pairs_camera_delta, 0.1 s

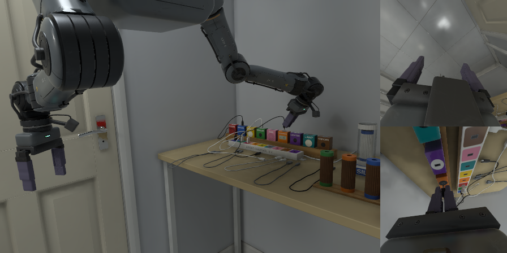R 456 -12 1289, -31 74 59, -78 16 -61, 11. L -365 129 694, 6 98 18, 24 -19 95, 94. Base. Camera 375, -6 -98 -18

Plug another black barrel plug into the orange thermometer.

R: position x=+0 y=+0 z=+0 grip=-11 | base forward=+0 left=+0 turn_left=+0.0
